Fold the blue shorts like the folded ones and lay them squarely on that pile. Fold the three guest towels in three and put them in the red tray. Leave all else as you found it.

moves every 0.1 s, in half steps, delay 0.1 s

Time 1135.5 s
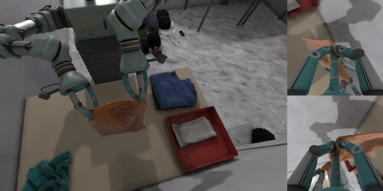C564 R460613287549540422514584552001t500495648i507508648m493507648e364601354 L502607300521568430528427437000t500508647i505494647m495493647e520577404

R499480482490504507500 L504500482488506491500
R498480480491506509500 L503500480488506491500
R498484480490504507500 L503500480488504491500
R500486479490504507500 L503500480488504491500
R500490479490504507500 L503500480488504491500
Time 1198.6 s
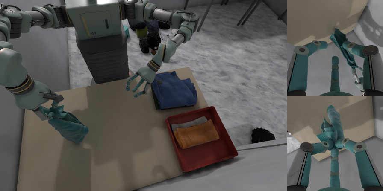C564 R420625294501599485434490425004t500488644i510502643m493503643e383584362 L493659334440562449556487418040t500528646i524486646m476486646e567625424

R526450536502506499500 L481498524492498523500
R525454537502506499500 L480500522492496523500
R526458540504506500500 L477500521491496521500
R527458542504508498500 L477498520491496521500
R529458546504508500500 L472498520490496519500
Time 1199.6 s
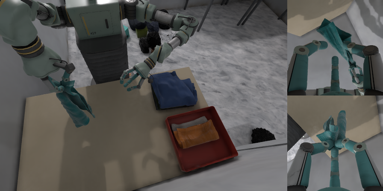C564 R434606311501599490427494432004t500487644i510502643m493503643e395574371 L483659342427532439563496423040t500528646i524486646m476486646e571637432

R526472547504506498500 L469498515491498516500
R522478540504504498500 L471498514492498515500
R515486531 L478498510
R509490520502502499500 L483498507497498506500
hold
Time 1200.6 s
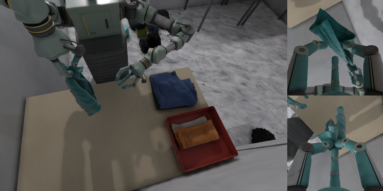C564 R441600321502600493424497435004t500487644i510502643m493503643e399570376 L477659345426517436565500424040t500528646i524486646m476486646e571648433

R492502502 L495498503
R492504502 L492498502
hold
L492498502
hold
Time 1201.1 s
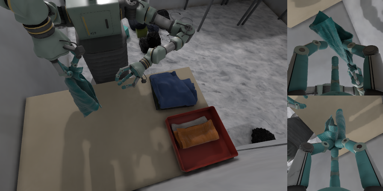C564 R441600321502600493424497435004t500487644i510502643m493503643e398570375 L477659345425517436565500424040t500528646i524486646m476486646e571649432

hold
hold
hold
hold
hold
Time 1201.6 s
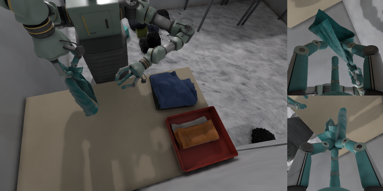C564 R441600321502600493424497435004t500487644i510502643m493503643e398570375 L477659345425517436565500424040t500528646i524486646m476486646e570649432

hold
hold
hold
hold
hold
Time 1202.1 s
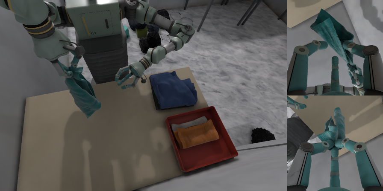C564 R441600321502600493424497435004t500487644i510502643m493503643e398570375 L477659345425517436565500424040t500528646i524486646m476486646e570649432

hold
hold
hold
hold
hold
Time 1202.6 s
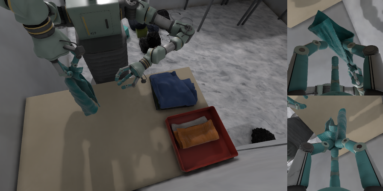C564 R441600321502600493424497435004t500487644i510502643m493503643e398570375 L477659345425517436565500424040t500528646i524486646m476486646e570649432

hold
hold
hold
hold
hold
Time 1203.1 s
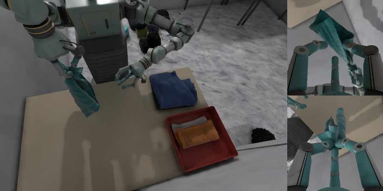C564 R441600321502600493424497435004t500487644i510502643m493503643e398570375 L477659345425517436565500424040t500528646i524486646m476486646e570649432

hold
hold
hold
hold
hold
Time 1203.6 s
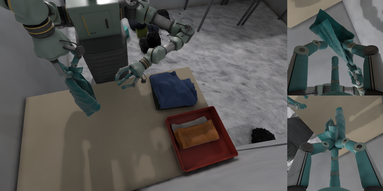C564 R441600321502600493424497435004t500487644i510502643m493503643e398570375 L477659345425517436565500424040t500528646i524486646m476486646e570649432

hold
hold
hold
hold
hold
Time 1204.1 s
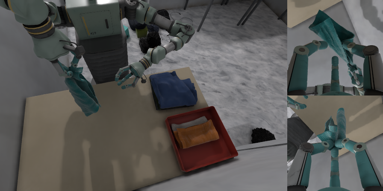C564 R441600321502600493424497435004t500487644i510502643m493503643e398570375 L477659345425517436565500424040t500528646i524486646m476486646e570649432

hold
hold
hold
hold
hold
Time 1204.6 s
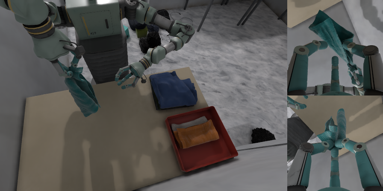C564 R441600321502600493424497435004t500487644i510502643m493503643e398570375 L477659345425517436565500424040t500528646i524486646m476486646e570649432

hold
hold
hold
hold
hold
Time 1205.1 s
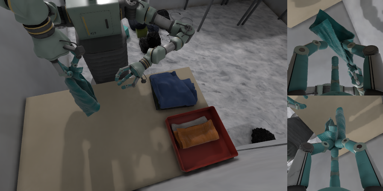C564 R441600321502600493424497435004t500487644i510502643m493503643e398570375 L477659345425517436565500424040t500528646i524486646m476486646e570649432

hold
hold
hold
hold
hold
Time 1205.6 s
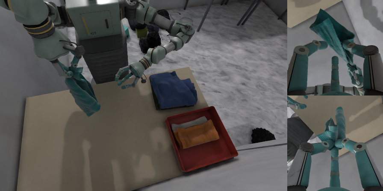C564 R441600321502600493424497435004t500487644i510502643m493503643e398570375 L477659345425517436565500424040t500528646i524486646m476486646e570649432

hold
hold
hold
hold
hold
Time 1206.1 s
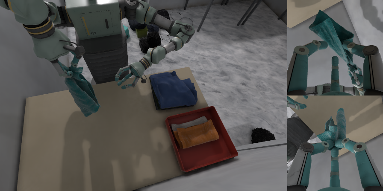C564 R441600321502600493424497435004t500487644i510502643m493503643e398570375 L477659345425517436565500424040t500528646i524486646m476486646e570649432

hold
hold
hold
hold
hold
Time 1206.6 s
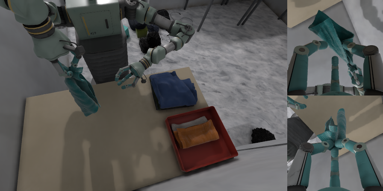C564 R441600321502600493424497435004t500487644i510502643m493503643e398570375 L477659345425517436565500424040t500528646i524486646m476486646e570649432

hold
hold
hold
hold
hold
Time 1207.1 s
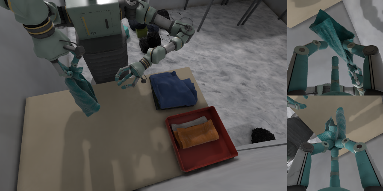C564 R441600321502600493424497435004t500487644i510502643m493503643e398570375 L477659345425517436565500424040t500528646i524486646m476486646e570649432

hold
hold
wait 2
L496498500500502500500t500496500i497502500m503502500
L492498498501504502500
L485498492501508502500t500496500i497502500e496440472
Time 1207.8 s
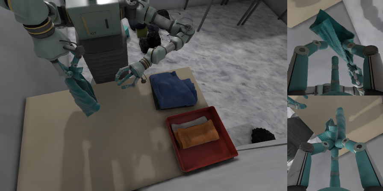C564 R441600321502600493424497435004t500487644i510502643m493503643e398570375 L477659345425517436565500424037t500526646i523487646m477487646e570649432

Re507506496 L487498484499508503500t500496500i497502500m503502500e490402460
L491498475498506501500t500496500i497502500m503502500e480370451
L495498473498506501500t500496500i497502500m503502500
R495498503 L492498473498508501500t500499500i499501500m501501500
L487500473498512501500t500496499i495503498m505503498
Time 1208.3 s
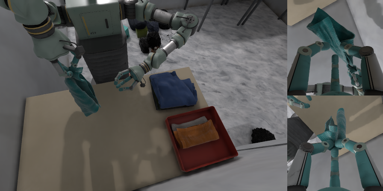C564 R441600321502600493424497435004t500487644i510502643m493503643e397570375 L475659340421515440560500420026t500520646i519489646m481489646e568629425

L484500470500514500500t500499500i499500500m501500500
L481500469500516500500t500497499i496502499m504502499
L481500469499516503500t500500501i501499501m499499501
L479500470499516503500t500498499i497501499m502502499
L479498470499514503500t500501501i501500501m499500501
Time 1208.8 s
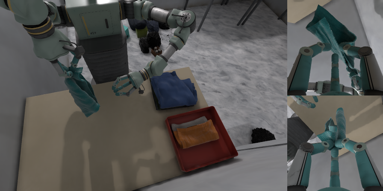C564 R441600321502600493424497435004t500487644i510502643m493503643e397570375 L472659333415513450551501414021t500518646i516491646m484491646e560618414

L478498471498514501500
L478498471498514501500
L477498474499514503500
L477498474497514504500
L475498475497514504500
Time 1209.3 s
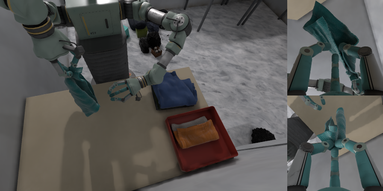C564 R441600321502600493424497435004t500487644i510502643m493503643e397570375 L467659327409512460541501409022t500519647i517491646m483491646e551616405

L474498478499516503500
L472498479499516503500
L472498479499514503500
L470498478499514503500
L470498478499514503500
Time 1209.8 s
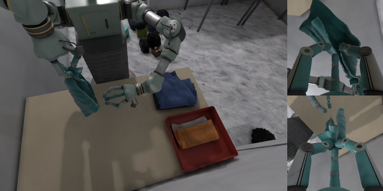C564 R441600321502600493424497435004t500487644i510502643m493503643e397569375 L461659321405509471530501404022t500519647i517491646m483491646e543618396

L466498480499516503500
L465496482499514503500
L464496488499512503500
L464496492498508501500
L462498498
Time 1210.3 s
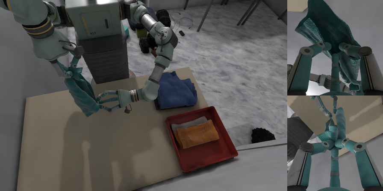C564 R440600321502600493424497435004t500487644i510502643m493503643e397569375 L454659317402507481519501402022t500519647i517491646m483491646e533622389

L462498502
L469496510
L477494517
L485494522
L489494522
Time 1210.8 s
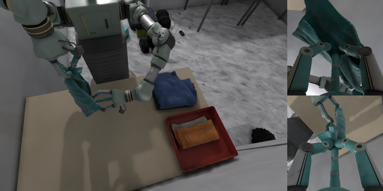C564 R440600321502600493424497435004t500487644i510502643m493503643e397569375 L447659318402507482518500402022t500519647i517491646m483491646e530622387

L492496518
L493496513
L498496508
L498496505
hold
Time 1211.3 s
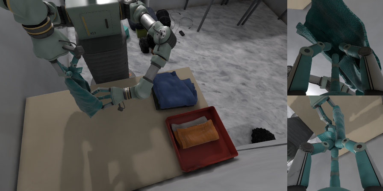C564 R440600321502600493424497435004t500487644i510502643m493503643e397569375 L446659321402507482518500402022t500519647i517491646m483491646e531621388

hold
hold
hold
L502498504
hold
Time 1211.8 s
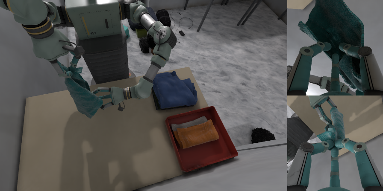C564 R440600321502600493424497435004t500487644i510502643m493503643e397569375 L446659321402507482518500402022t500519647i517491646m483491646e531621388

hold
L499496503
hold
hold
hold
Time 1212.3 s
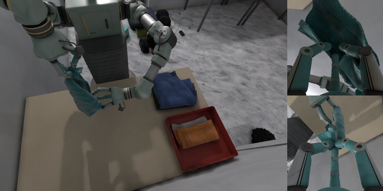C564 R440600321502600493424497435004t500487644i510502643m493503643e397569375 L446659321402507482518500402022t500519647i517491646m483491646e531621388

hold
hold
L499498503
hold
hold
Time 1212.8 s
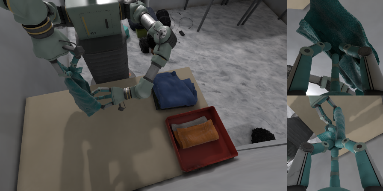C564 R440600321502600493424497435004t500487644i510502643m493503643e397569375 L446659321402507482518500402022t500519647i517491646m483491646e531621388

hold
hold
hold
hold
hold
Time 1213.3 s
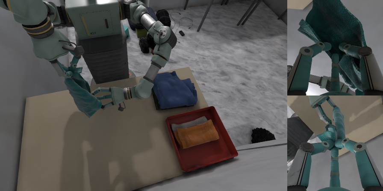C564 R440600321502600493424497435004t500487644i510502643m493503643e397569375 L446659321402507482518500402022t500519647i517491646m483491646e531621388

hold
hold
hold
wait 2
L500498504500502500500
L498498505500504500500
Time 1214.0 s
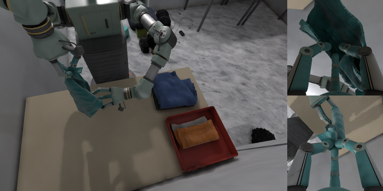C564 R440600321502600493424497435004t500487644i510502643m493503643e397569375 L446659321402507482518500402022t500519647i517491646m483491646e531621388

L499500507499508503500
L499500510499510503500
L500500513499512503500
L500500516499514503500
L499502519499514503500
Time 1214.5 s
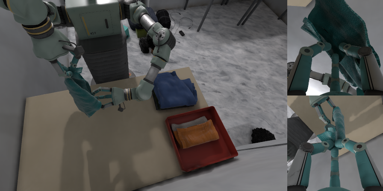C564 R440600321502600493424497435004t500487644i510502643m493503643e397569375 L447659323401505489511500401022t500519647i517491646m483491646e530623387

L497502520498516501500
L497502520498514501500
L498500522499514503500
L499500519501510502500
L499498514501508502500
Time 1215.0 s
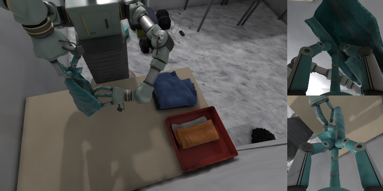C564 R440600321502600493424497435004t500487644i510502643m493503643e397569375 L446660327400504500500500400022t500519647i517491646m483491646e529625386

hold
hold
L497496504
hold
hold
hold
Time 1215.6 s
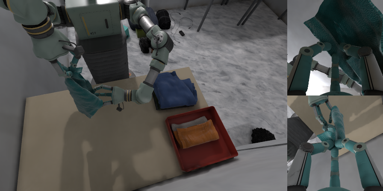C564 R440600321502600493424497435004t500487644i510502643m493503643e397569375 L446660328400503503497500400022t500519647i517491646m483491646e528626386

hold
hold
L499498503
hold
hold
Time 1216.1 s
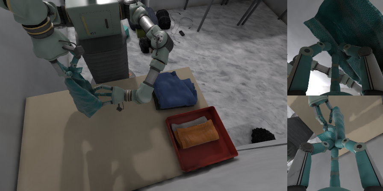C564 R440600321502600493424497435004t500487644i510502643m493503643e397569375 L446660328400503503497500400022t500519647i517491646m483491646e528626386

hold
hold
hold
hold
hold
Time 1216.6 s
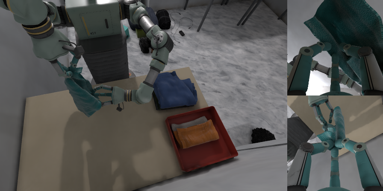C564 R440600321502600493424497435004t500487644i510502643m493503643e397569375 L446660328400503503497500400022t500519647i517491646m483491646e528626386

hold
hold
hold
hold
hold
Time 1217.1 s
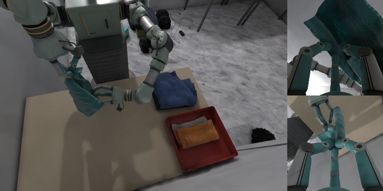C564 R440600321502600493424497435004t500487644i510502643m493503643e397569375 L446660328400503503497500400022t500519647i517491646m483491646e528626386

hold
hold
hold
hold
hold
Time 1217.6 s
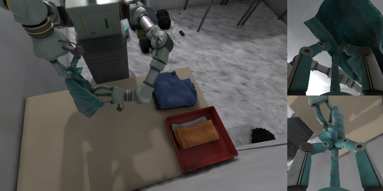C564 R440600321502600493424497435004t500487644i510502643m493503643e397569375 L446660328400503503497500400022t500519647i517491646m483491646e528626386

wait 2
Lt500501500i501499500m499499500
Lt500503500i502498500m498498500
L499496503500498500500
L499496503500496500500i502499500
L500496504500492500500
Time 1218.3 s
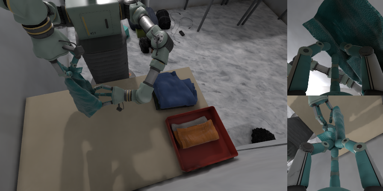C564 R440600321502600493424497435004t500487644i510502643m493503643e397569375 L446660328400503502498500400027t500521647i518489646m482489646e528626386

L500496504499490498500
L502496504499488498500
L502496504499488498500
L500496504500488500500
L500494504500488500500
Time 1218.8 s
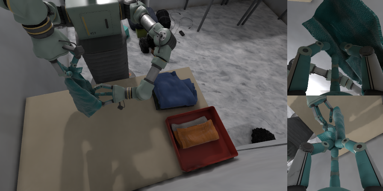C564 R440600321502600493424497435004t500487644i510502643m493503643e397569375 L447660328400504494506500400028t500522647i519489646m481489646e532623388

L499494503500488500500
L499492503499488498500
L499492503499486498500
L500490504500486500500
L500490504500486500500
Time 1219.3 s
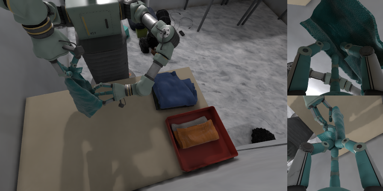C564 R440600321502600493424497435004t500487644i510502643m493503643e397569375 L447659328401505484516500401028t500522647i519489646m481489646e535621390

L500490504500488500500
L499492503501488497500
L499492503501488497500
L497490504500486500500
L498488505500486500500
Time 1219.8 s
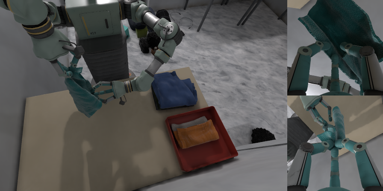C564 R440600321502600493424497435004t500487644i510502643m493503643e397569375 L447657328403505474526500403028t500522647i519489646m481489646e539619393

L498486505500488500500
L500484504500488500500
L497482504500488500500
L496482505500486500500
L497480504500486500500
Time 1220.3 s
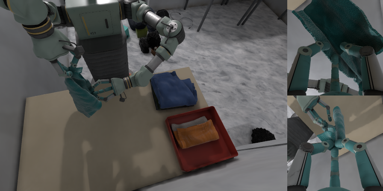C564 R441600321502600493424497435004t500487644i510502643m493503643e397569375 L447655328407505465535500406028t500522647i519489646m481489646e543619396

L497478504500486500500
L497478504500488500500
L497476504500490500500
L497474504500492500500
L497472504500492500500
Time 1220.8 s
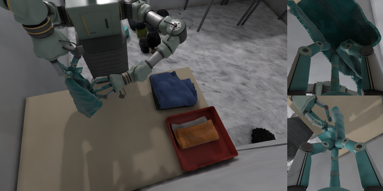C564 R441600321502600493424497435004t500487644i510502643m493503643e397570375 L447650328410505456544500410028t500522647i519489646m481489646e546620399

L496472505500492500500
L496474505500492500500
L496478505
L497482504500496500500
L496486502
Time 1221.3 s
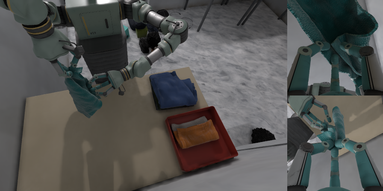C564 R441600321502600493424497435004t500487644i510502643m493503643e397570375 L447645328413505451549500413028t500522647i519489646m481489646e549621401

hold
hold
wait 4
L496498505
hold
hold
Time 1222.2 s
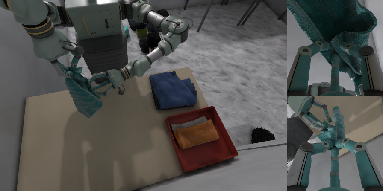C564 R441600321502600493424497435004t500487644i510502643m493503643e397570375 L447644328413505451549500413028t500522647i519489646m481489646e549621401

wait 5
L495496503497498499500
L493496499497496499500
L490496499500494500500
L489496497500494500500e496520493
L487494498500494500500e493512492
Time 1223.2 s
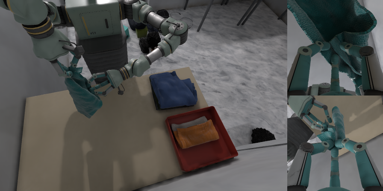C564 R441600321502600493424497435004t500487644i510502643m493503643e397570375 L446644327414505449551500414028t500522647i519489646m481489646e549624401

L486494499500494500500
L485494497500494500500
L486494496500494500500
L485494494500494500500
L487496493500494500500
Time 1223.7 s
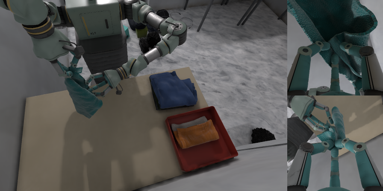C564 R441600321502600493424497435004t500487644i510502643m493503643e398570375 L444643325416505445555500416028t500522647i519489646m481489646e547622399

L489496492
L491496491500496500500
L492496493500496500500
L493494495
hold
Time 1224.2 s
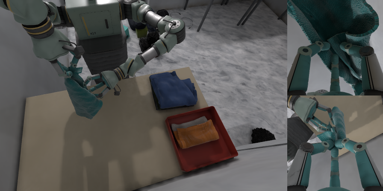C564 R440600321502600493424497435004t500487644i510502643m493503643e398570375 L442643323418505443558500418028t500522647i519489646m481489646e544618397

L496496502499498498500
hold
L497498504
hold
hold
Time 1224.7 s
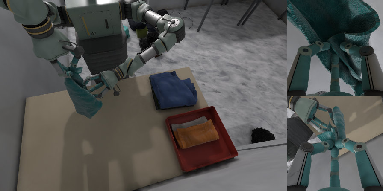C564 R440600321502600493424497435004t500487644i510502643m493503643e398570375 L442643322419505441559499419028t500522647i519489646m481489646e543616397

hold
hold
hold
hold
hold
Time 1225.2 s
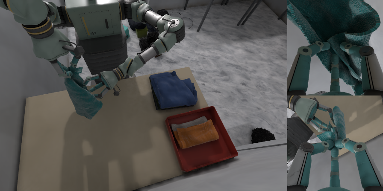C564 R440600321502600493424497435004t500487644i510502643m493503643e398570375 L442643322419505441559499419028t500522647i519489646m481489646e543616397

hold
Lt500501500m499500500
Lt500503500i503498500m497499500
L498498505
L500498509500502500500
L504498511m499499500
L506498515501504502500
L505500518
